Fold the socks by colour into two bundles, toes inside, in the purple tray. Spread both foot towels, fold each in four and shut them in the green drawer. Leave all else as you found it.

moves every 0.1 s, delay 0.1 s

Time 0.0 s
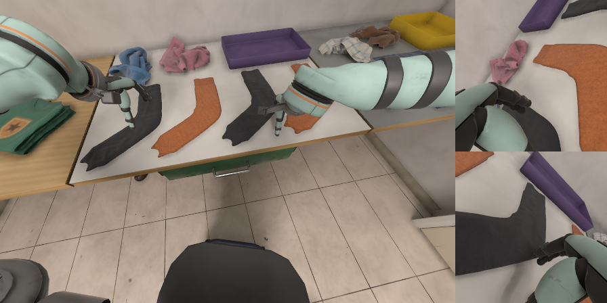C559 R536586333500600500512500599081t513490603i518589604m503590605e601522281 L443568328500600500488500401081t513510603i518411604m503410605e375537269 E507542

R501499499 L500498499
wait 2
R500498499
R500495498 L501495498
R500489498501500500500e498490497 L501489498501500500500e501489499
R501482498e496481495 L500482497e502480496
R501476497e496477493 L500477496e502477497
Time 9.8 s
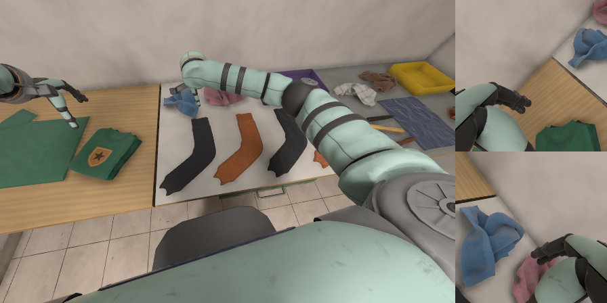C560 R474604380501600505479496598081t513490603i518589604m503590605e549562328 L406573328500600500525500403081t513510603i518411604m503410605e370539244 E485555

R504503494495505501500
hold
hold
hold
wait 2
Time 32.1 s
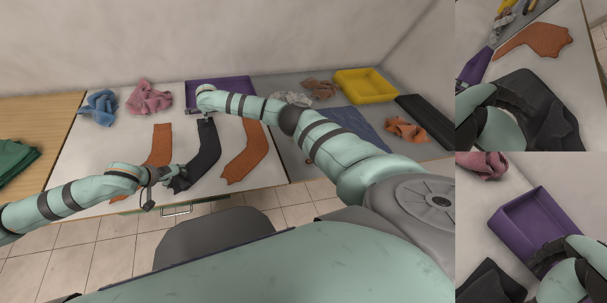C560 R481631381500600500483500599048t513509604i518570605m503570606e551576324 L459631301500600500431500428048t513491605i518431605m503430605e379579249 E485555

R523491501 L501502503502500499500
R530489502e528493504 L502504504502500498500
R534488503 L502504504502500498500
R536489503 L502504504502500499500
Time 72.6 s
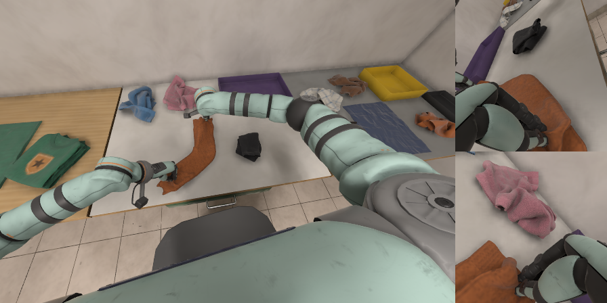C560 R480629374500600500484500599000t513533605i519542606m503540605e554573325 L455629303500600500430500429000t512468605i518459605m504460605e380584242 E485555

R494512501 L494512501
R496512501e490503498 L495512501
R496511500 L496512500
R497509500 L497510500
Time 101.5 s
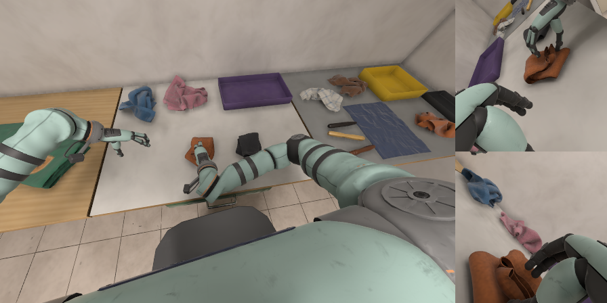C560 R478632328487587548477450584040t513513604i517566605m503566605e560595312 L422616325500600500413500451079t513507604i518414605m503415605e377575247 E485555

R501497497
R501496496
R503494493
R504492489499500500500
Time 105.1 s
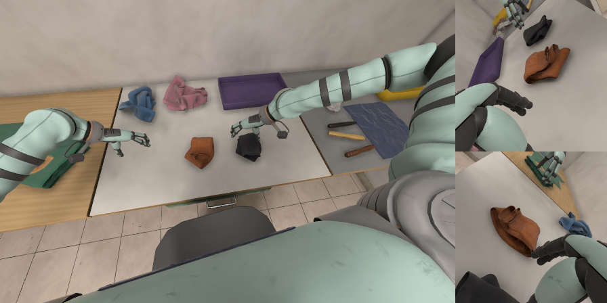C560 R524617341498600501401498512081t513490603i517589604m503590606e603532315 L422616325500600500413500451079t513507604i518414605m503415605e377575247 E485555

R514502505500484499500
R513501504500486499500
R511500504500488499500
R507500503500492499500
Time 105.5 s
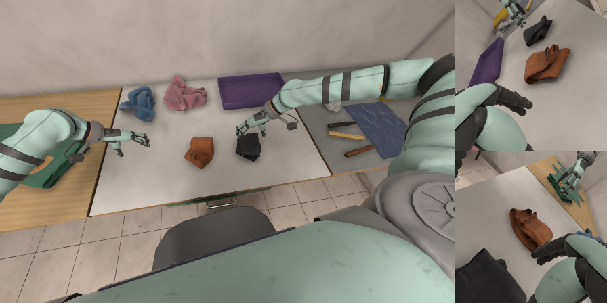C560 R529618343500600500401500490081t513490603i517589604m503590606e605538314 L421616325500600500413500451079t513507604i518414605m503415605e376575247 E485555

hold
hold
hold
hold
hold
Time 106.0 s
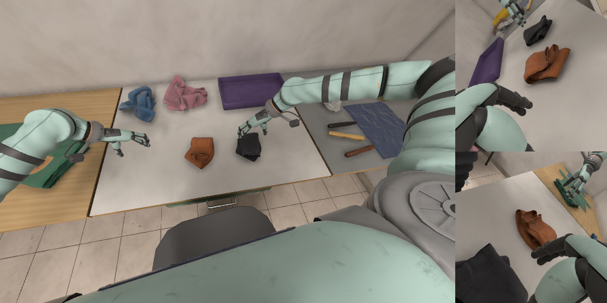C560 R530619344500600500401500487081t513489603i517589604m503590606e605539314 L422616325500600500413500451079t513507604i518414605m503415605e376575247 E485555

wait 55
Rt500499500i500501500
Rt500494498i500507497m500504498
Rt500487493i500514492m500511493
Rt498483489i500514490m500517488
Rt499485488i500517488m500516488
Ri501513489m500512491
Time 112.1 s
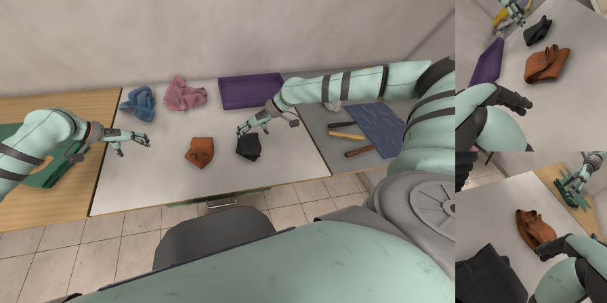C560 R530619344500600500401500487081t512476596i517601598m503602598e605539314 L422616325500600500413500451079t513507604i518414605m503415605e376575247 E485555

Rt500495495i500506494
Rt501498498
Rt501499499
Lt500501500i500499499
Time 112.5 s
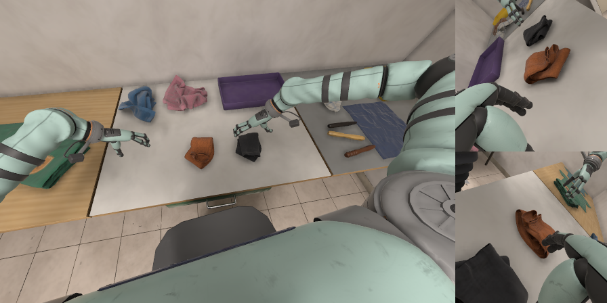C560 R530619344500600500401500487081t513469589i517610590m503611591e605539314 L422616325500600500413500451080t513507604i518415605m503415605e376575247 E485555

Lt500507498i500492497m500495499
Lt500515493i500483491m500486494
Lt499520488i500478487m500482491
Lt499518488i500482487m500482490
Lt500511491i500488490m500486491
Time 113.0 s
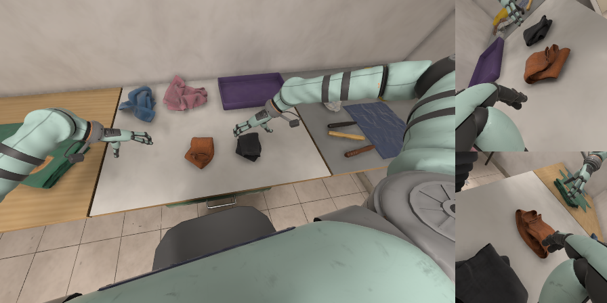C560 R530619344500600500401500487081t513469589i517610590m503611591e605539314 L422616325500600500413500451081t512526595i517396597m503398597e376575247 E485555

Lt501505495i500493493m500491494
Lt501502497i500497496
hold
Rt500502502m500499500 L507499501500501500500t500499501i500503502m500501501
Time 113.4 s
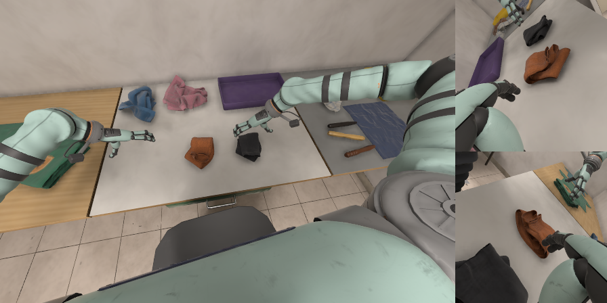C560 R530619344500600500401500487081t513469589i517610590m503611591e605539314 L422616325500600500413500451081t513531589i518390590m503389591e376575247 E485555

R500500499500499500500t500507505i500495503m500496502 L518499505500503500500t500493505i500507505m500505502
R500500500t500502502i500498502m500497502 L528499508500505500500t500498502i500502502m500503502
R501500501500499500500t500505503i500496502 L534500509500506500500t500495504i500503502m500503502
R500501500t500516509i500489506m500494503 L538500510500507500500t500485509i500510505m500506503
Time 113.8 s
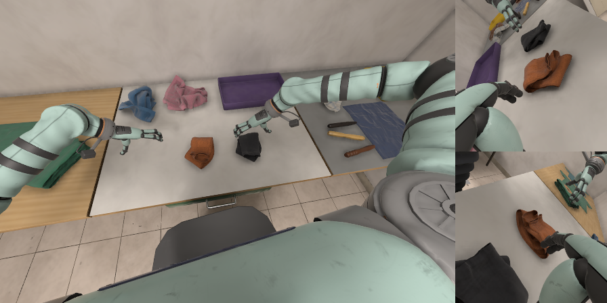C560 R530619344500600500401500486081t513473592i517607592m503608593e605539314 L433616328500600500410500457081t513527593i517394593m503393593e380577255 E485555

R500501500500499500500t500500501i500500501m501500500 L540500511500507500500t499500500i500502501m500501500
R500501500500498500500t500508505i500494504m500496502 L540501511500508500500t500493504i500506504m500504502
R500501500t500491495i500505498m500502500 L541501511501508500500t500508495i500494497m500497499
R500501500 L540501511501507500500
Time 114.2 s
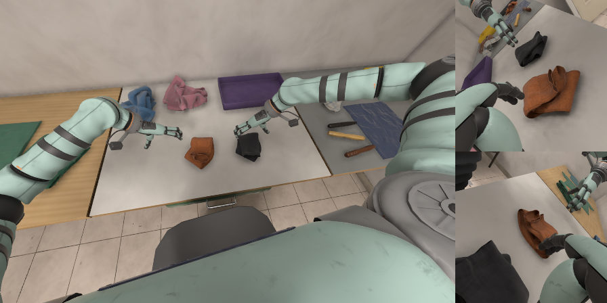C560 R530620345500600500401500484081t513480597i517602596m503605594e604540314 L451618334500600500405500468081t513521597i517399596m503396595e390579267 E485555

R500501500 L539501510500507500500
R499503501 L539504510500507500500
R499505502 L540507510501507499500t500502499e533510522
R499507503 L537512509501506499500
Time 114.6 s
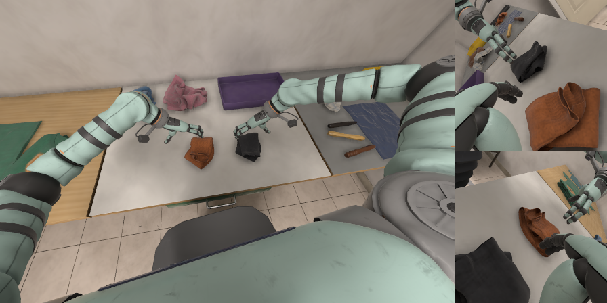C560 R530622346500600500401500484081t513472593i517606594m503607594e603542315 L468620338500600499402500479081t513527593i517394593m503393594e402582278 E485555

R498510502 L530517507501505500500
R498518500e493511505 L519523504
R499529499e491518506 L507531501
R499526499e493519504 L500527499
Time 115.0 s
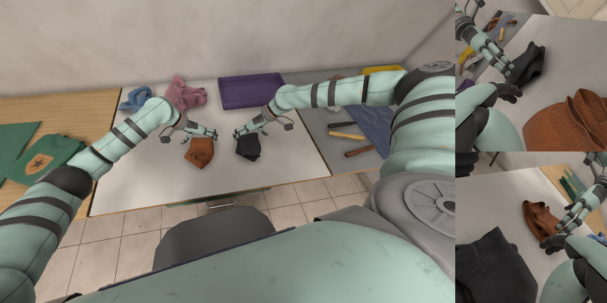C560 R529631346500600499401500484081t513472593i517606594m503607594e600547317 L477631341500600500401500483081t513528593i517394593m503393594e412587280 E485555

R499512499e496510502 L499512498
hold
hold
hold
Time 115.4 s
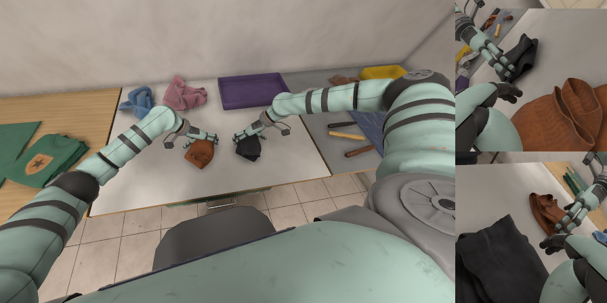C560 R529635347500600500401500484081t513472593i517606594m503607594e600549317 L477635341500600500401500483081t513528593i517394593m503393594e413589279 E485555

hold
L499499500
R498498499 L498498500
hold
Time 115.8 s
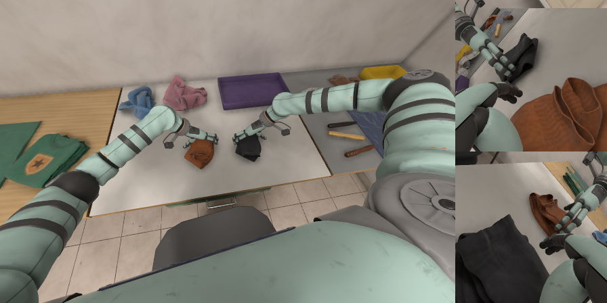C560 R529635347500600500401500484081t513472593i517606594m503607594e600549317 L477635341500600500401500483081t513528593i517394593m503393594e413589279 E485555

L499498499500501500500
hold
L500498499500500500500
R499499499 L500499498
R499503499 L499503498
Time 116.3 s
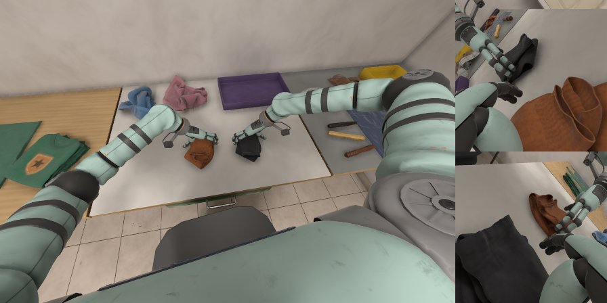C560 R529635347500600500401500484081t513472593i517606594m503607594e599549317 L477635341500600500401500484081t513528593i517394593m503393594e413589280 E485555

R500507499 L499508499
R500510499 L499510499
R500511498 L499511499
R500510499 L499511499
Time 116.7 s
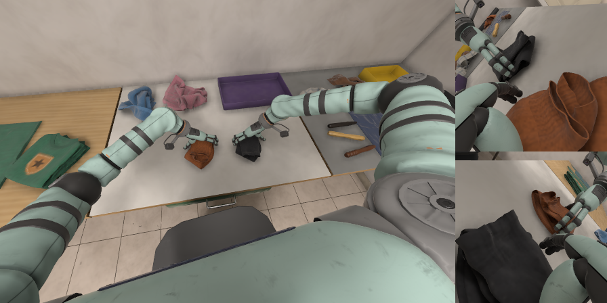C560 R529639347500600500401500484081t513472593i517606594m503607594e599553318 L477639341500600500401500484081t513528593i517394593m503393594e415591279 E485555

R500508499 L499509499
R499504499 L499504499
hold
L499499499
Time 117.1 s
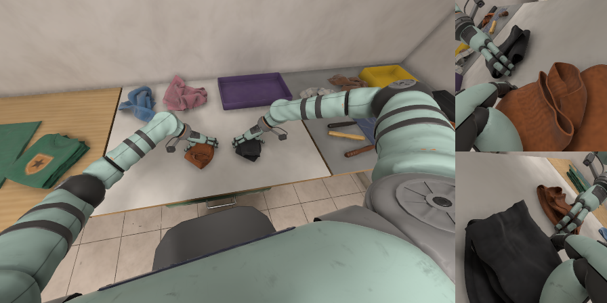C560 R529642347500600500401500484081t513472593i517606594m503607594e598555318 L477642341500600500401500484081t513528593i517394593m503393594e415592278 E485555

R500498498
hold
Rt500503502i500496503m500497502 Lt500497502i500503502m500503502
R499497499t500507505i500490506m500491506 L500497499t500492505i500508506m500508506
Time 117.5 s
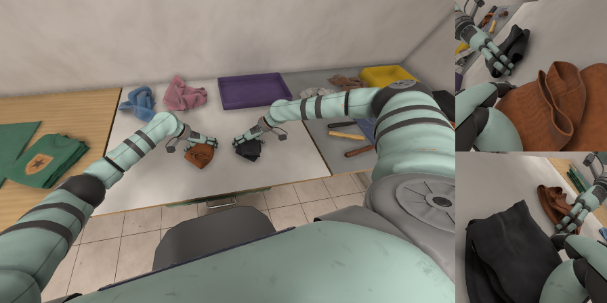C560 R529642347500600500401500484081t513473593i517605594m503606594e598555318 L477643341500600500401500484081t513528593i517395594m503394594e415592278 E485555

R499496499t500512508i500487509m500488509 L500496499t500488507i500512508m500512508
R500496499i500487508m500488508 L499495499t500490506i500512508m500512508
R500496499t500507504i500488506m500486507 L499496499t500493504i500513507m500513507
R500497499t500504502i500485504m500484505 L499497499i500513505m500514505
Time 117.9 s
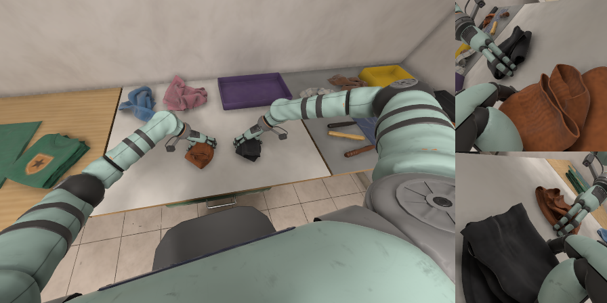C560 R529641347500600500401500484081t513484601i517592603m503597602e599554318 L477641342500600500401500484081t513516600i517407602m503403602e415591279 E485555

R501498499t500505502i500487502m500485503 L499497499t500496502i500513503m500514503
R501498499t500509504i500492501m500486502 L499498499t500495503i500510501m500514502
R500498500t500513503i501494500m500489501 L499498499t500494503m500510501
Ri501495500m500489501 Lt500491503i500504500m500512501
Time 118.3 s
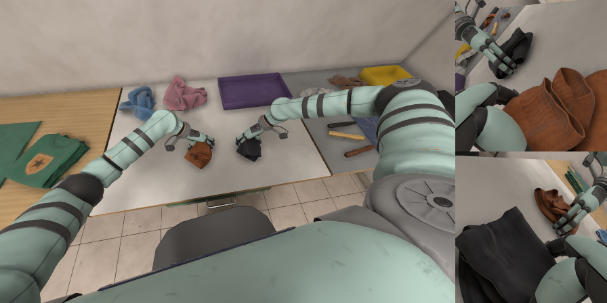C560 R529640347500600500401500484078t513492604i517580605m503584605e599554318 L477640341500600500401500484080t513511603i517421605m503416605e415591279 E485555

R500498499t500508501m500494500 Lt500489502i500505500m500506500
Rt500506500i500497500m500495500 Lt500490501m500505500
Rt500505500m500496500 L500499498t500495500m500504500
Rt500505500 Lt500497499
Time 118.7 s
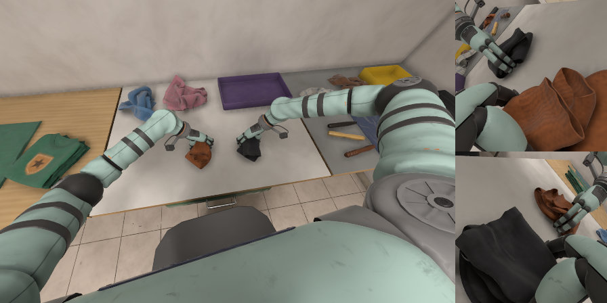C560 R529640347500600500401500484064t513500604i518576605m503578605e599553318 L477640341500600500401500484065t513501605i517425605m503422605e415591279 E485555

Rt500508501i500493500m500496500 Lt500496500
Rt501524499i499482499m500491499 L499499499t500493501i500505500m500503500
Rt502533495i499476497m500488498 Lt501477499i500516499m500509499
Rt502524496i499484498m500490499 Lt502464495i500525497m500514499
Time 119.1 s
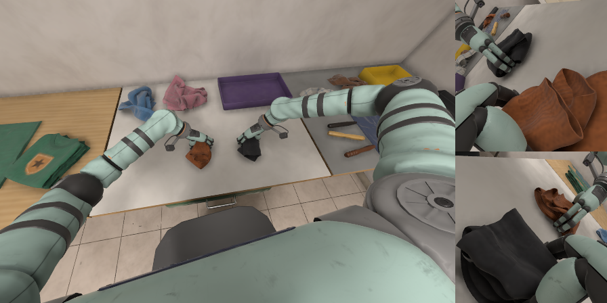C560 R529640347500600500401500484035t513518604i517561605m503569604e599553318 L477640341500600500401500484053t513494605i517430605m503426605e415591279 E485555

Rt501512497i500489499m500490500 Lt502472495i500519497
Rt500501500i500495500m500492501 Lt501484496i500513498m500512499
Rt499498501i500496500 Lt500497499m500510499
Rt500498501i500497500 Lt499502501i500504500m500507500
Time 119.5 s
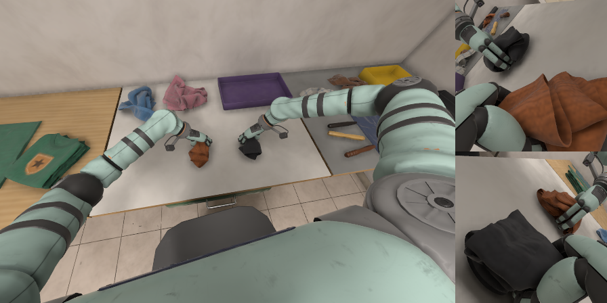C560 R529640347500600500401500484019t513525603i517555604m503559605e599553318 L477640341500600500401500484015t514471602i517447604m503441604e415591279 E485555

Rt500498501m500497500 Lt499503501i500502500
Lt499503501i500502501m500502501
Rt500499500 Li500501501
Lt499502501
Ri500499500
Lm500501500
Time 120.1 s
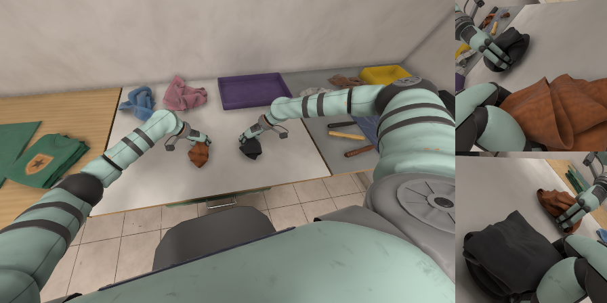C560 R529640347500600500401500484021t513521604i517554605m503557605e599553318 L477640341500600500401500484019t513478604i517447605m503445605e415591279 E485555

hold
Rt500500501
R500497499 L499497499m500501500
R500493499 L499493499
R499489499 L500488499
R499486498 L500486498
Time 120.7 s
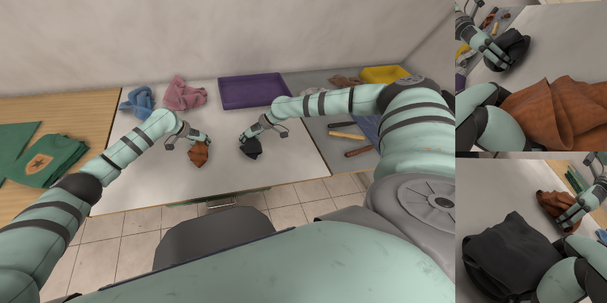C560 R529638347500600500401500484022t513520605i517553605m503557605e599552317 L477637341500600500401500484019t513478604i517447605m503445605e414590279 E485555

R499483498 L499483499
R499479500e500486501 L499478501500499500500
R499475502500501500500t500501499 L499475502
R499472503 L498473502500499500500
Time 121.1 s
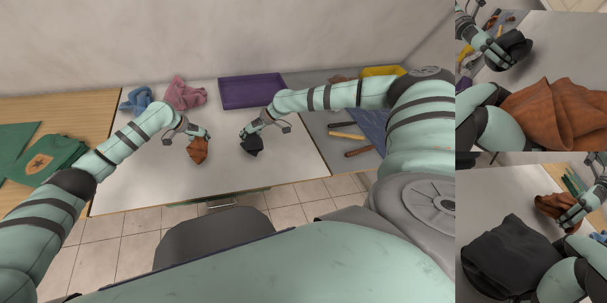C560 R529629347500600500401500485022t513520605i517553605m503557605e601546317 L477629342499600500402499483019t513478604i517447605m503445605e412586281 E485555

R499472503500501500500 L499472503500498500500
R499474503500502500500 L499474503
R499481502 L499481502500499499500
R499491500 L499491500
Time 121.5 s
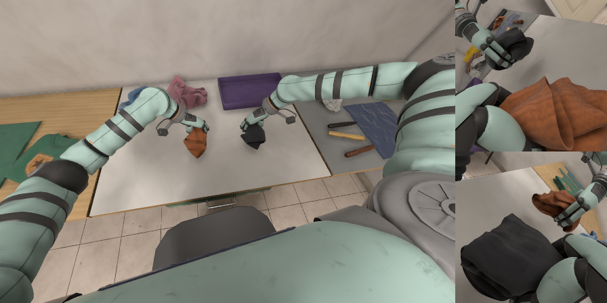C560 R529619349500600500401500487022t513521604i517553605m503557605e602540316 L476619344500600500402500481019t513478604i517447605m503445605e410581283 E485555

L500497499
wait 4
L499499498
hold
hold
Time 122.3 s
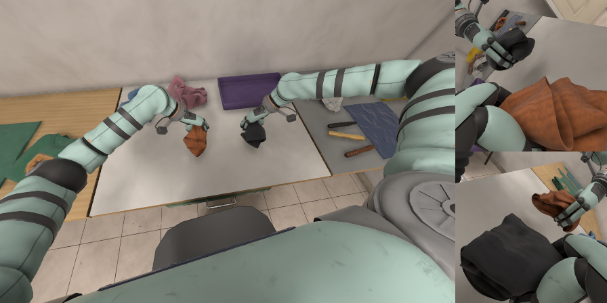C560 R529619349500600500401500487022t513521604i517553605m503557605e602540316 L476619344500600500402500480019t513478604i517447605m503445605e410581283 E485555

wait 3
B501494499
B502483497
B504471495
B505460493
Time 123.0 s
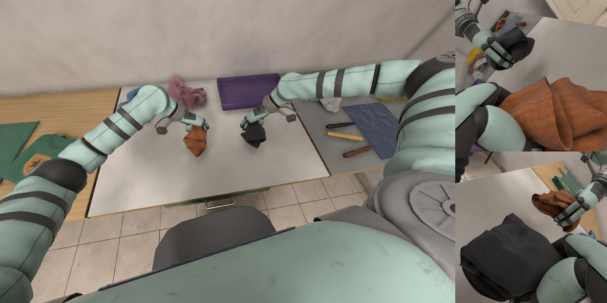C559 R530618349501600500401501487022t513521604i517553605m503557605e607540317 L477619344501600500402501480019t513478604i517447605m503445605e414581285 E485555

B506451491
L504498500500500501500 B507444490
B508439489
B508437489
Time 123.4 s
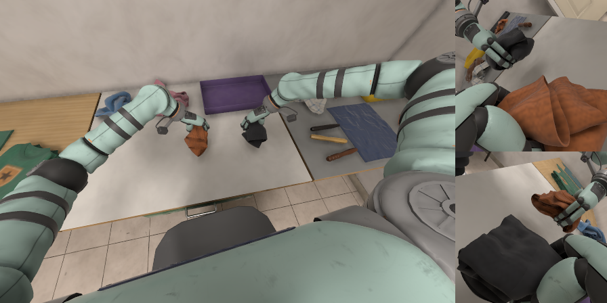C560 R529619349500600500401500487022t513521604i517553605m503557605e606540316 L477618344500600500402500480019t513478604i517447605m503445605e413581285 E485555

B507438489
B507441489
B507445490
B506452492
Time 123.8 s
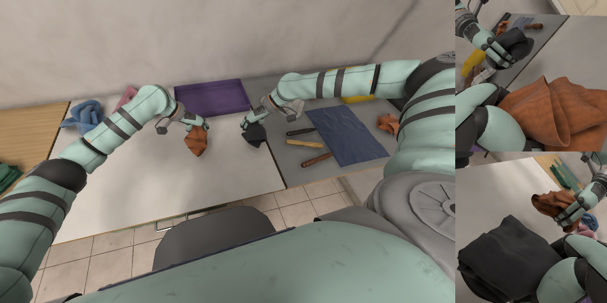C560 R529619349500600500401500487022t513521604i517553605m503556605e604540316 L476618343500600500402500480019t513478604i517447605m503445605e412581284 E485555

B505462493
B504473495
B502484497
hold
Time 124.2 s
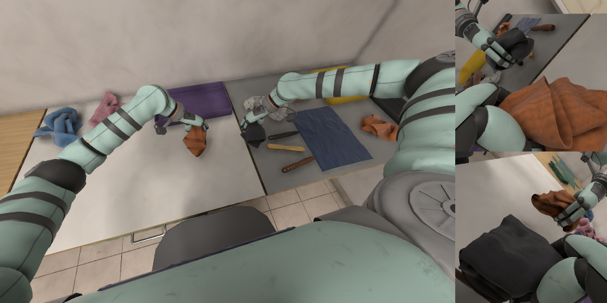C560 R527619349500600500401500487022t513521604i517553605m503556605e600540315 L475618343500600500402499480019t513478604i517447605m503445605e408581282 E485555

hold
hold
hold
L503499500
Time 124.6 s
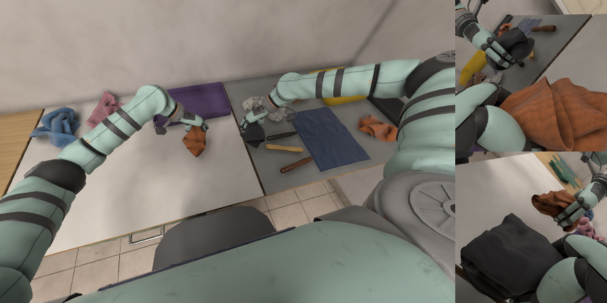C560 R529618349500600500401500487022t513521604i517553605m503556605e603540316 L476618344500600500402500480019t513478604i517447605m503445605e410581284 E485555

hold
hold
hold
hold
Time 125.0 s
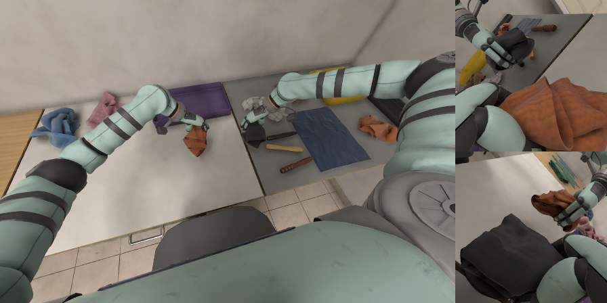C560 R529619349500600500401500487022t513521604i517553605m503556605e602540315 L476619343500600500402500480019t513478604i517447605m503445605e409581283 E485555

hold
hold
R500498499 L500498499
Re500502501 L500497499e500502502
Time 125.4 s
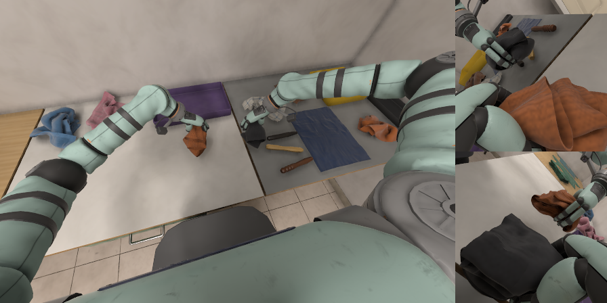C560 R529619349500600500401500487022t513521604i517553605m503556605e602540316 L476619343500600500402500480019t513478604i517447605m503445605e410581283 E485555

Re501504501 Le498504504
R499497499e502505501 Le496506505
Re503505500 L499497499e496507506
Re503507500 Le495508507
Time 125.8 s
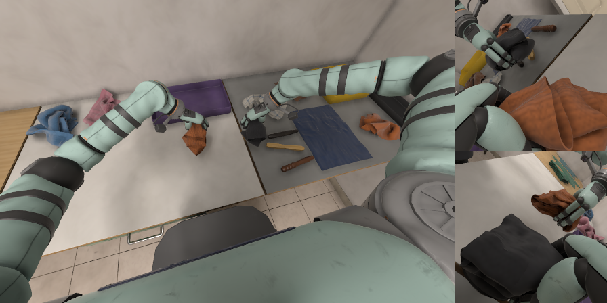C560 R529615348500600500401500487022t513521604i517553605m503556605e604538314 L477614342500600500402500480019t513478604i517447605m503445605e408579284 E485555

Re503508500 Le494509508
Re504509500 Le494510509
R500497498e504511500 Le494511509
Re504512500 Le494511510
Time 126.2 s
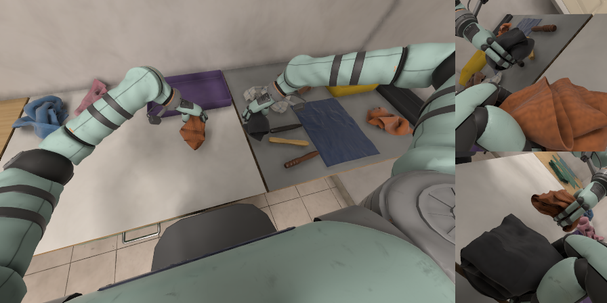C562 R530606344500600500401500487022t513521604i517553605m503556605e607533309 L478606338500600500402500481019t513478604i517447605m503445605e406575283 E485555

Re504512500 Le494511511
Re503513500 Le494511511
Re503514500 Le495511511
R499498499e503514501 Le495510510
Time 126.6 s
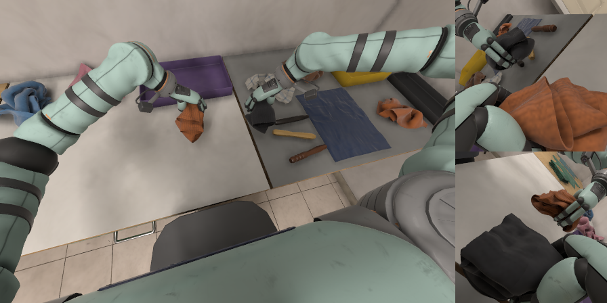C565 R532595338500600500401500487022t513521604i517553605m503556605e611527303 L480595333500600500402500481019t513478604i517447605m503445605e405569283 E485555

Re502513501 Le496509510
Re501511501 L500499499e497508508
R499499498e501510502 Le498507507
Re500509502 L499499498e498505505
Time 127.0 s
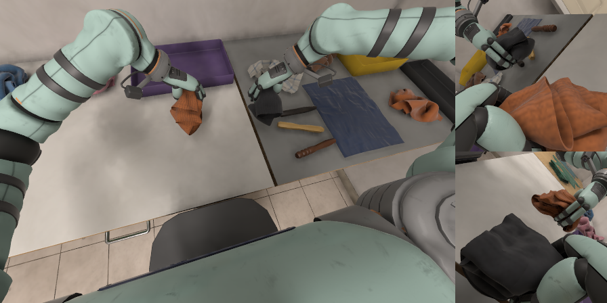C567 R533586333500600500401500488022t513521604i517553605m503556605e613523297 L481586328500600500402500481019t513478604i517447605m503445605e404564282 E485555

Le499505504
R500499499
hold
hold
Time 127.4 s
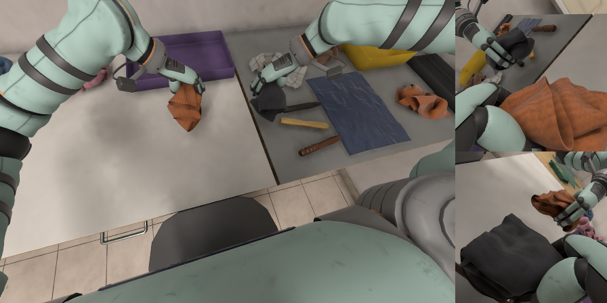C568 R534583331500600500401500488022t513521604i517553605m503556605e614522295 L482583326500600500402500481019t513478604i517447605m503445605e404561281 E485555

hold
hold
hold
hold
hold
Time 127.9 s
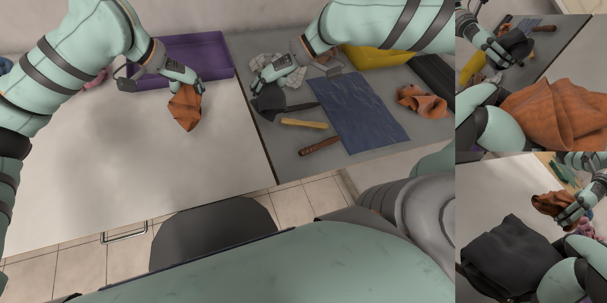C568 R534583332500600500401500488022t513521604i517553605m503556605e614522296 L481583326500600500402500481019t513478604i517447605m503445605e404562281 E485555

hold
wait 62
R494497506500504500500 L494497504500496500500
R488496513500508500500 L488496510500491500500
R485495517500510500500 L484495513500488500500
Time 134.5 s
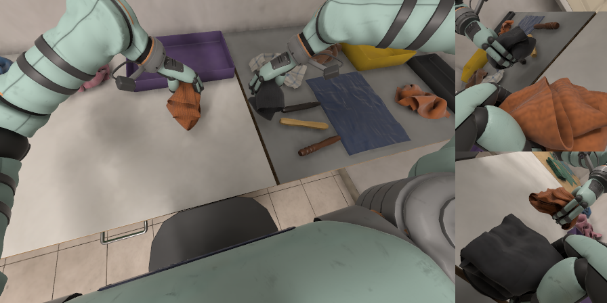C568 R532583335500600500400500493022t513521604i517553605m503556605e612522298 L479583329500600500403500475019t513478604i517447605m503445605e403561281 E485555

R484494519500511500500 L481494514500487500500
R482493520501512500500 L480494515500486500500
R482493521501513500500 L480494517501485500500
R481493522501514500500e482496514 L480494518501484500500
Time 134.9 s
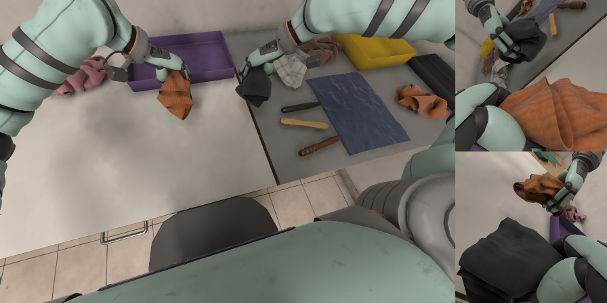C568 R524581344500600499401500512021t513521604i517553605m503556605e606522304 L471581336500600500411500455019t513478604i517447605m503445605e400559279 E485555

R481494523501514500500e478494515 L479494518500483500500
R481494524501514500500e479495514 L480495518500484500500
R482494523501514500500e479496513 L481495518501484500500
R483495522501513501500e478495512 L482496517501484500500
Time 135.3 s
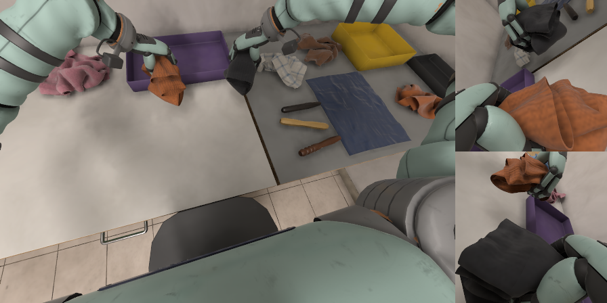C568 R516579355500600499405501533021t513521604i517553605m503556605e598519309 L462579345500600500425500434019t513478604i517447605m503445605e398556278 E485555

R484497521501513501500 L484497517500485500500
R484498520501513500500 L486498517500485500500
R484498520501513500500 L488498517501485501500
R485499520500514500500 L488499518501485501500
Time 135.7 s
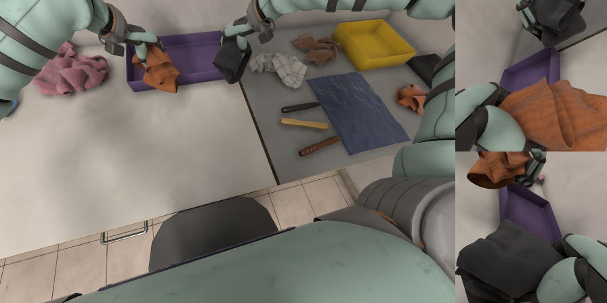C568 R509579365500600500414500551021t513521604i517553605m503556605e589517314 L456579354500600500443500418019t512478604i517447605m503445605e399554279 E485555

R485499520501514500500 L487499518500484500500
R484500520501514500500 L487500518500484500500
R484500519501514500500 L488500519501484501500
R485500519501514500500 L489500519501484501500
